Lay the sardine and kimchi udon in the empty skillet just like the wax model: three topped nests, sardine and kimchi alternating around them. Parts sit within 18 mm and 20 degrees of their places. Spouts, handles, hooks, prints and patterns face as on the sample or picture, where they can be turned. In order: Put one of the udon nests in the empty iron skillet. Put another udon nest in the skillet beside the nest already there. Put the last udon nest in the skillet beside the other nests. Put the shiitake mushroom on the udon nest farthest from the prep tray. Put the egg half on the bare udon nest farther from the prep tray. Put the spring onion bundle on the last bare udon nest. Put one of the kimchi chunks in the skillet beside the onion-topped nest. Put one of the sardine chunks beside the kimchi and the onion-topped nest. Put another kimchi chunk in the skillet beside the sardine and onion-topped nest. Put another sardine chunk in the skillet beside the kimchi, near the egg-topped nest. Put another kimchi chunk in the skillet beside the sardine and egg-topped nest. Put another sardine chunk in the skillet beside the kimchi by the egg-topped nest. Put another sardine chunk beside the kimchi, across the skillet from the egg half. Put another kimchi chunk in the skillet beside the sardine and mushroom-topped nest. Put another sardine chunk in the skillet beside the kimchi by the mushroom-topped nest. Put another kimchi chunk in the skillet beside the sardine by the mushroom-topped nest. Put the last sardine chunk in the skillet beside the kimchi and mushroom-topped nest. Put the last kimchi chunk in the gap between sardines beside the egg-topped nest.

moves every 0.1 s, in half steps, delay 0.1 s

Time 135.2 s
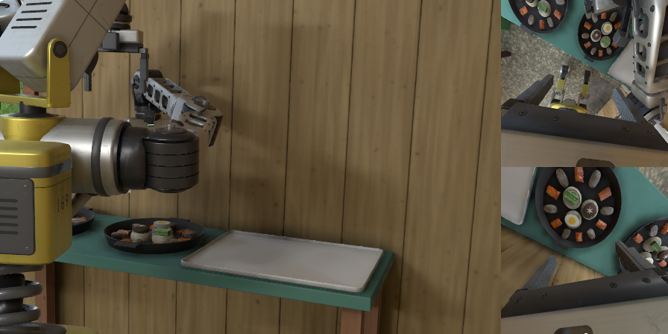C509 R439565636500600500409500458110e475529576 L428514593500600500600500493110e368487564

done
